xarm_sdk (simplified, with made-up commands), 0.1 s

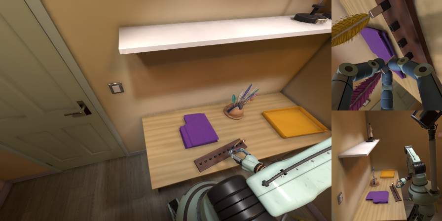R 155 -318 90, 85 5 -52, -31 85 -42, 9, tips 0 -12 146, 10 6 145, -11 7 146. Base. Camera 41 179 834, 60 -26 -76, -40 -92 0
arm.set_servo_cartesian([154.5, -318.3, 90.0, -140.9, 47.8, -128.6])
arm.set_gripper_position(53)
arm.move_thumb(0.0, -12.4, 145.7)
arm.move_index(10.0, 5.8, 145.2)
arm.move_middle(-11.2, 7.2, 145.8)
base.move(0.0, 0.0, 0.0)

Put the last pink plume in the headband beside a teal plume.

arm.set_servo_cartesian([151.2, -318.4, 94.3, -140.9, 47.9, -128.6])
arm.set_gripper_position(0)
arm.move_thumb(0.0, -2.3, 140.7)
arm.move_index(2.0, -0.1, 140.3)
arm.move_middle(-0.8, -3.2, 138.3)
base.move(0.0, 0.1, 0.0)
